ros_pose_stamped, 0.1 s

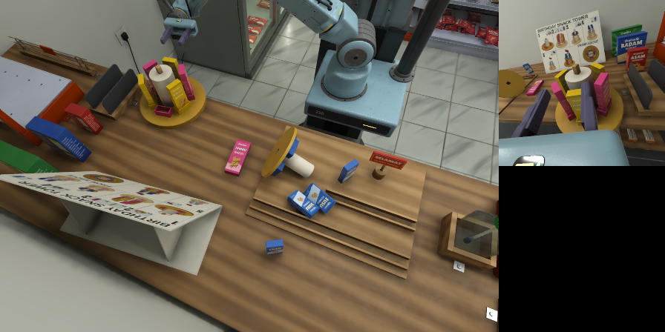R 287 -557 1019, 99 14 2, 14 -99 -2, 50. Base. Camera 887 39 1604, -42 -25 -87, -40 92 -7
pose: {position: {x: 0.2866, y: -0.5571, z: 1.0194}, orientation: {x: -0.697, y: -0.042, z: -0.714, w: 0.055}}
gripper: {position: 0.0499}
base: {forward: 0.0000, left: 0.0000, turn_left: 0.000}

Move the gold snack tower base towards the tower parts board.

pose: {position: {x: 0.2852, y: -0.5466, z: 1.0374}, orientation: {x: -0.726, y: -0.032, z: -0.686, w: 0.040}}
base: {forward: 0.0000, left: 0.0001, turn_left: 0.000}
